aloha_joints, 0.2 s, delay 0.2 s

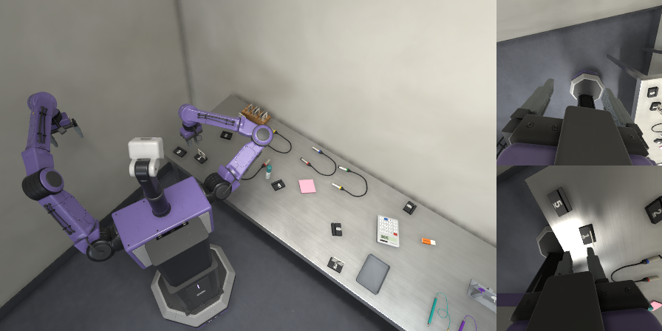R joints 153 69 50 125 -23 -117 79, 379 -273 148, 0 1 -100, 18 -98 -1, 30. L joints 147 13 28 60 13 -115 55, 570 215 274, 0 0 -100, 0 -100 0, 94. Torso joints 642. Base. Camera -493 15 1291, 45 -33 -83, -53 -85 5
[2.564, 0.226, 0.488, 1.042, 0.233, -2.014, 0.956, 1.00, 2.672, 1.210, 0.868, 2.180, -0.402, -2.047, 1.374, 0.32, 0.642, 0.000, 0.000, 0.000]

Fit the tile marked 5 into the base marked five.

[2.564, 0.227, 0.488, 1.044, 0.232, -2.012, 0.955, 1.00, 2.598, 1.374, 0.835, 2.225, -0.552, -2.089, 1.218, 0.32, 0.642, 0.000, 0.000, -0.001]
